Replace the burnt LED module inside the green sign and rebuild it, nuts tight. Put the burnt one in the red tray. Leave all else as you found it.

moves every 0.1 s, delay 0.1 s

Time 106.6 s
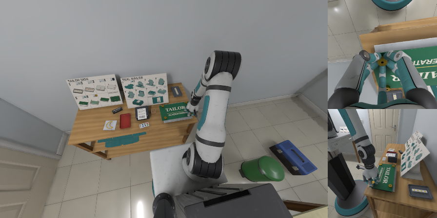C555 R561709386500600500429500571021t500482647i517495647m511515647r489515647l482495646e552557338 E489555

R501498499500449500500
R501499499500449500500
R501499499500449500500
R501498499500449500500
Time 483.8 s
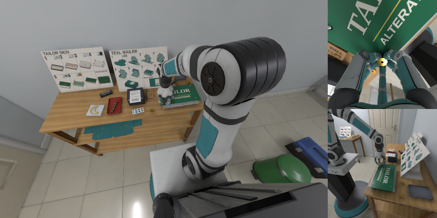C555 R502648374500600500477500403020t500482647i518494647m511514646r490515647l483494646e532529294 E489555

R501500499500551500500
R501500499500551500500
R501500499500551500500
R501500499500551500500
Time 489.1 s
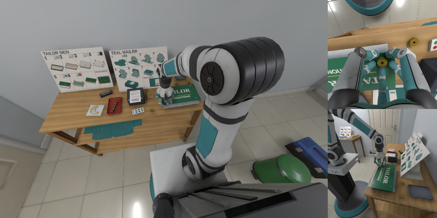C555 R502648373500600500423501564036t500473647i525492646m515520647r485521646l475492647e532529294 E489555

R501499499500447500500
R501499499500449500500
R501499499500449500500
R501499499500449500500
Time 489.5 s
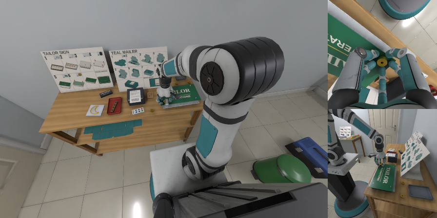C555 R502648373501600500400501491036t500473647i525492646m515520647r485521646l475492647e532529294 E489555

R501499499500449500500
R501499500500449501500
R501499500500449501500
R502500499501449500500
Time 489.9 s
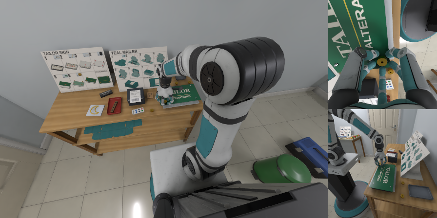C555 R502648373500600500435500424036t500473647i525492646m515520647r485521646l475492647e532529294 E489555

R501500499501449500500
R501499499500449500500
R501499499500450500500
R501499499500464500500
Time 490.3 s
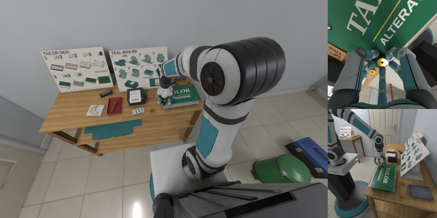C555 R502648373500600500505500400036t500473647i525492646m515520647r485521646l475492647e532529293 E489555

R501499500500485500500
hold
hold
R502499499t500501500l501500500
R502498499500501501500t500505500i497501501m497497500r502497501l504501500
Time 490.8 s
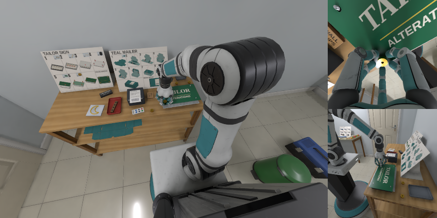C555 R502648373500600500518500402036t500473647i525492646m515520647r485521646l475492647e532529294 E489555

R501498499500502501500t500506500i496501501m497496500l505502500
Rt500506500i495501500m497496500r503496500l505502500
R501499499500502500500t500506500i494502500m497496500r504495500l506502500
R501499499500505500500t500504500i494502500m497496500r503495500l506502500
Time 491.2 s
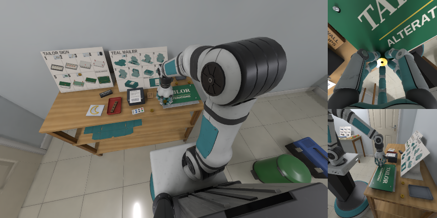C555 R502648373500600500517500401028t500479647i522493647m512517647r487519647l480493647e532529293 E489555

R501499499500522500500t500500499i494502500m497495500r503495500l504501500
R501499499500541500500t500504498i497501498m498498498r501498498l504501498
R502500499500549500500t500508497i493503496m495494496r504494496l508502495
R501500499500551500500t500511495i489505493m493491493r506491493l513503492
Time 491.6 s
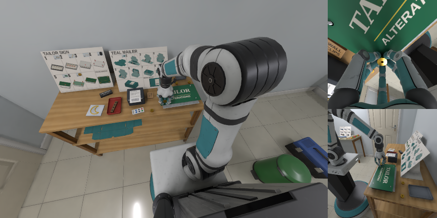C555 R502648373500600500484500401023t500480647i518493648m511515648r489515648l481495648e532529293 E489555

R501499499500551500500t500511495i488505493m492489493r508489493l515503492
R501499499500551500500
R501499499500551500500
R501499499500551500500m491490493
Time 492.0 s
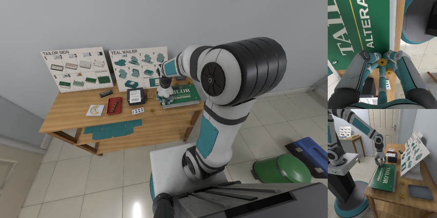C555 R502648373500600500415500448021t500482647i517494647m511514647r489515646l482495647e532529293 E489555

R501499499500551501500
R501499499500551501500
R501499499500551500500
R501499499500551500500m491490493r507489494l515501493
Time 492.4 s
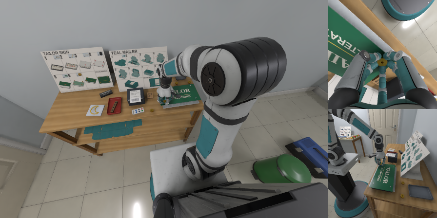C555 R502648373500600500401500512021t500482647i517494647m511515647r489515646l482495647e532529293 E489555

R502499499500551500500
R502499499500552500500
R501499499500553500500
R501499499500553500500
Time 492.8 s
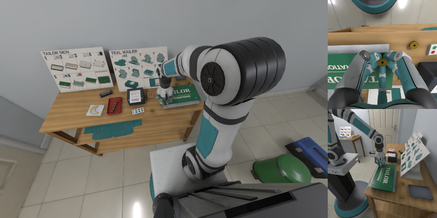C555 R502648373501600500446500584021t500482647i517495646m511515647r489515647l482495647e532529294 E489555

R502499499500554501500
R502499499500554501500
R502499499500553500500
R502499499500553500500
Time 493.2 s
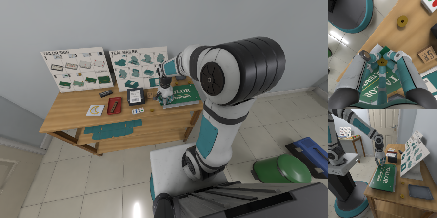C555 R502648373500600500513500599021t500482647i517495647m511515647r489515647l483495647e532529294 E489555

R502499499500554500500
R502499499500554500500
R501499499500553500500
R501499498500553500500
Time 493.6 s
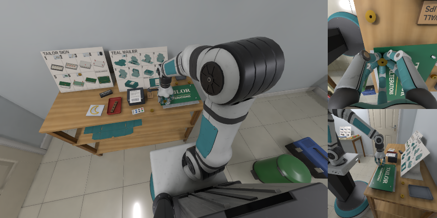C555 R502648373500600499586500551021t500482647i517494647m511515647r490515647l483495647e532529294 E489555

R502499498500554500500
R502499499500554500500
R501499499500553500500
R501499498500553500500
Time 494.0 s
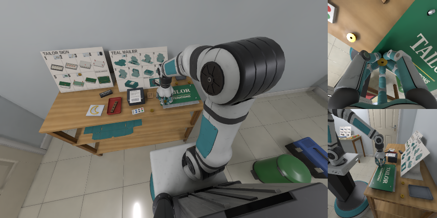C555 R502648373500600499596500473021t500482647i517494647m511515647r490515647l483495647e532529294 E489555

R501499498500554500500
R501499499500550500500
R501499499500531500500
R501499499500511500500
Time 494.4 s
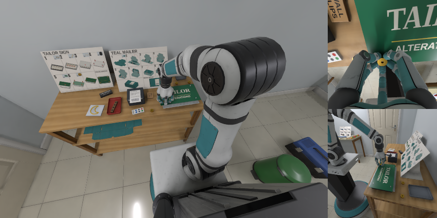C555 R502648373499600500553500415021t500482647i517494647m511515647r490515647l483495647e532529294 E489555

hold
hold
R501499498500499500500t500505498i494503497m495495497r503494497l508500497
Rt500499500i499500500m500499500r500499500l501500500
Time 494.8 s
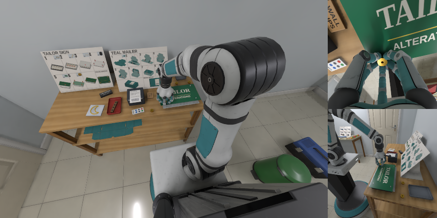C555 R502648373499600500550500413021t500481647i517494647m511515647r490515647l483495647e532529293 E489555

R501499499500498500500i501500500m500501500r500501500l499500500
R501500499500494500500m500501500r500501500
R501500499500478500500t500500499i501500499m500501499r500501499l499500499
R501500499500459500500t500499499m501501499r499501499
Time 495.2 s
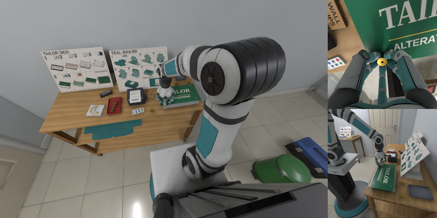C555 R502648373499600500562500422024t500479648i519494647m512516647r489516647l481494647e532529294 E489555

R501499499500450500500t500495500i504498500m503504500r497504500l495498500
R501499499500448500500t500493499i507497499m504505500r496505500l494498499
R501499500500447500500t500495499
R501499500500446500500t500499500i503499500
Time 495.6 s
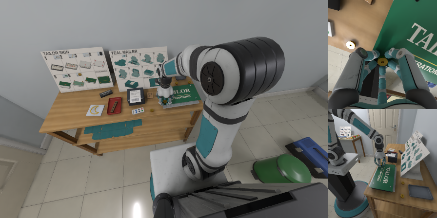C555 R502648373500600499598500478034t500474647i524492646m514520646r486520646l477493647e532529294 E489555

R501499499500446501500
R501499499500446501500t500501500i499501500
R502499500500447500500i499501500
R501499500500447500500
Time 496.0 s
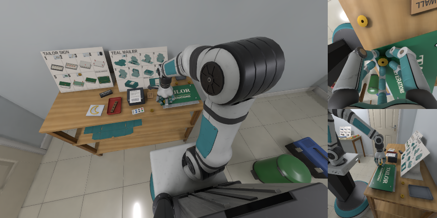C555 R502648373500600499577500564036t500474647i525492646m516521646r485521646l475492646e532529294 E489555

R501499499500447500500
R501499499500446500500
R501499499500446500500
R501499499500447500500
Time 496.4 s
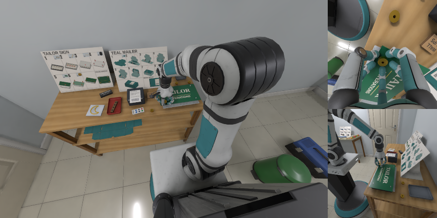C555 R502648373501600500517500598036t500474647i525492646m516521646r485521646l475492646e532529294 E489555

R501499499500447500500
R501499500500448500500
R501499500500449500500
R501500500500449500500
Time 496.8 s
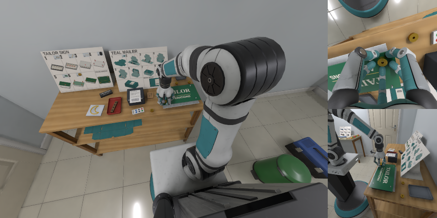C555 R502648373501600500435500576036t500474647i525492646m516521646r485521646l475492646e532529293 E489555

R501500499500449500500
R502499499500449500500
R502499499500449500500
R501499499500449500500
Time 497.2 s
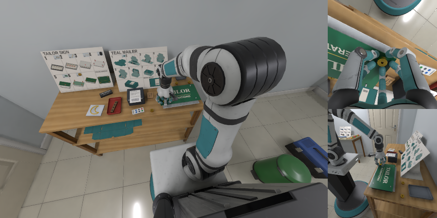C555 R502648373500600501400500509036t500474647i525492646m516521646r485521646l475492646e532529293 E489555

R501499499500449500500
R501499499500449500500
R501499500500449500500
R501499500500449500500
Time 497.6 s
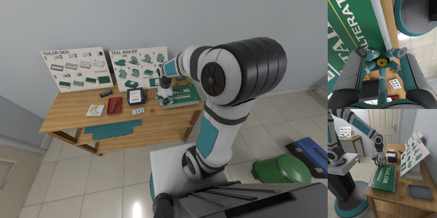C555 R502648373500600500422500437036t500474647i525492646m516521646r485521646l475492646e532529293 E489555

R501499499500449500500
R501499499500449500500
R501499499500449500500
R501499499500450501500
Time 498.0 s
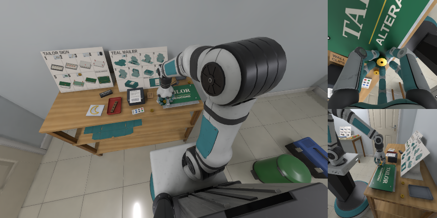C555 R502648373500600500478500402036t500474647i525492646m516521646r485521646l475492646e532529293 E489555

R501499499500466501500
R501499500500487500500
hold
hold
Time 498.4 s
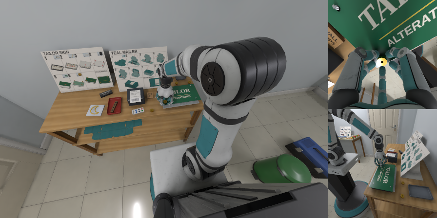C555 R502648373500600500518500402036t500474647i525492646m516521646r485521646l475492646e532529293 E489555

Rt500501500r500499500
R501500499500501500500t500504500i496501500m497497500r502497500l504501500
R501500499501502500500t500505500m497496500r503496500
Rt500505500i496501500r503496500l504501500
R501498499500502500500t500505500i496501500m497496500r503496500l504501500
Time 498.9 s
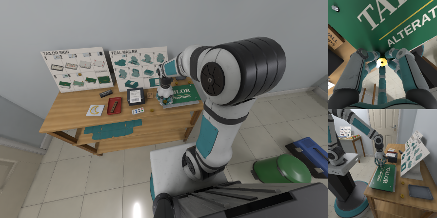C555 R502648373500600500516500401029t500478647i522493646m513519647r487518647l478493646e532529293 E489555

R501499499500505500500t500501500i496501500m497496500r503496500l504501500
R501499499500522500500t500500499i496502500m497496500r503496500l504501500
R501499499500541500500i495502500m497496500r501500500l504501500
R501499500500549500500t500503499i498501499m499498499r501498499l502500499
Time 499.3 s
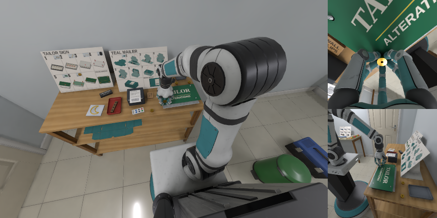C555 R502648373500600500484500401023t500479647i518494647m511515647r489515647l481494647e532529293 E489555

R501500500500551500500t500507498i494502496m496495496r504494496l506501496
R501500500500551500500t500509497i490504494m493491494r506489494l511502494
R501499500500551500500t500509496i489504494m492490493r507488493l513502494
R501499499500551500500l512502494
